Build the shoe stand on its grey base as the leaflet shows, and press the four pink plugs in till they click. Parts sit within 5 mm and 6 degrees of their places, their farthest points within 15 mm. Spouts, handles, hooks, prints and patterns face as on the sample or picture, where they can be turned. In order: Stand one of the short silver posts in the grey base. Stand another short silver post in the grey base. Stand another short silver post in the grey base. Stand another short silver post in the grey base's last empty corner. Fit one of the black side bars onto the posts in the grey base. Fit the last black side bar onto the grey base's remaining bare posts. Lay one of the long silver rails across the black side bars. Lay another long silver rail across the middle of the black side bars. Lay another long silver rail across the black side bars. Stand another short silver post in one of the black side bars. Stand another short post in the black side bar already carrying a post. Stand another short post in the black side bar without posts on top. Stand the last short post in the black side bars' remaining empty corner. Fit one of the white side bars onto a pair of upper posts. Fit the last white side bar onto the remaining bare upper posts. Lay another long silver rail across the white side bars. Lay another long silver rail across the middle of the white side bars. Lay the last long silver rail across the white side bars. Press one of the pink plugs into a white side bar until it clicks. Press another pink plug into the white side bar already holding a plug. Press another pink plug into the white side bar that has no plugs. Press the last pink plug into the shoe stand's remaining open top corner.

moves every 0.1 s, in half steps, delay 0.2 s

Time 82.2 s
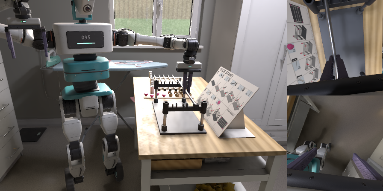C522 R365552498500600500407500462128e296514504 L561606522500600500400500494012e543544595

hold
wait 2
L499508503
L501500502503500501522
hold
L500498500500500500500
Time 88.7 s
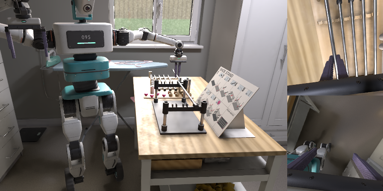C522 R365552498500600500407500462128e296514504 L572618669501600501400501495012e497534667

L493418455
L490442428
L486464408
L483474401
L485478400
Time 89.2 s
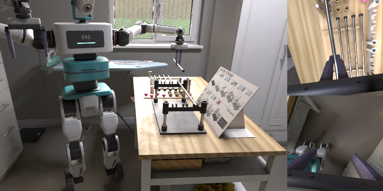C522 R365552498500600500407500462128e296514504 L570596656501600501400501495012e495524667

L485478400
L484478398
L484480397
L484486398498498501500
L486492398
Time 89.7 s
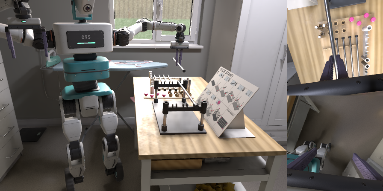C522 R365552498500600500407500462128e296514504 L566590628501600501400501495012e500520663

L485498396
L484502397e552512468
L484504397
L486504398
L486504398
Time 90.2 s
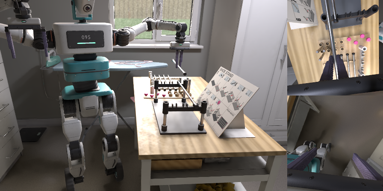C522 R365552498500600500407500462128e296514504 L561589599501600501400501494012e514521655

L485504396
L484504397
L484504398
L486504398498498501500
L485506396
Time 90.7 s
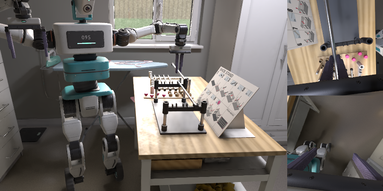C522 R365552498500600500407500462128e296514504 L557590570501600501400501494012e531527638

L485508396
L484512398
L484516398
L486522402
L487528410e509532412
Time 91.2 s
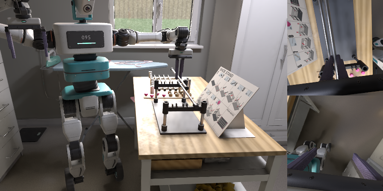C522 R365552498500600500407500462128e296514504 L552592541500600500400500493012e542541611

L488526429e503520434
L492516449
L496508474
hold
hold
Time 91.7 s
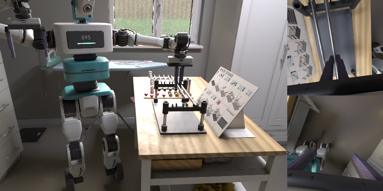C522 R365552498500600500407500462128e296514504 L549598521500600500400500493012e543547594

hold
L498512501
L496522502
L498522501
L500520500
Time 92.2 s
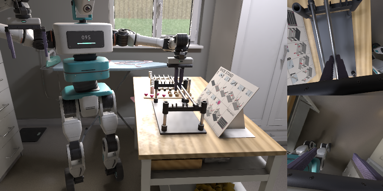C522 R365552498500600500407500462128e296514504 L549600521500600500400500493012e543548595

L500520500503500501500
L499520503
L499524503
L501526502
L499520503
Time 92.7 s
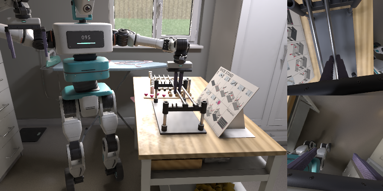C522 R365552498500600500407500462128e296514504 L549605521500600501400500493012e543549595

L501518502503500501500
hold
hold
L501510502
L500502500500500500522
